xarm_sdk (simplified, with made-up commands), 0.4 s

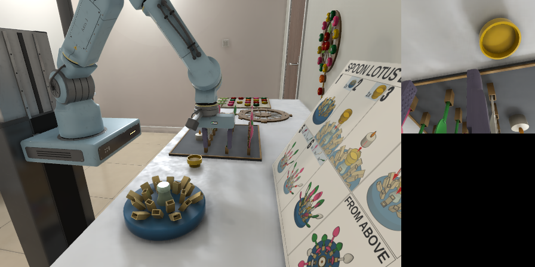R 545 -74 69, 0 0 -100, -100 0 0, 58. Camera 663 -674 315, -21 92 -33, 98 21 -4
arm.set_servo_cartesian([544.5, -73.8, 68.8, -179.9, -0.1, -90.3])
arm.set_gripper_position(685)

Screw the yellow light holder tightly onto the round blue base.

arm.set_servo_cartesian([488.9, -86.0, 62.1, -180.0, 0.0, -90.3])
